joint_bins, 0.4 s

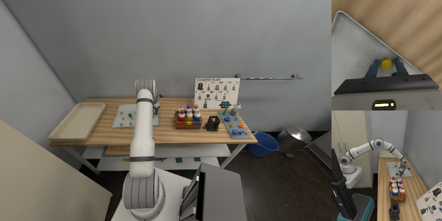R joints 70 59 73 0 48 45, 285 -622 18, 0 0 -100, -91 42 0, 47. Torso joints 534. Base. Head -72 43. Camera -51 71 750, 22 -70 -68, -95 -31 0

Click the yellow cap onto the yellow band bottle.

128 128 128 128 128 128 1 128 128 128 128 128 128
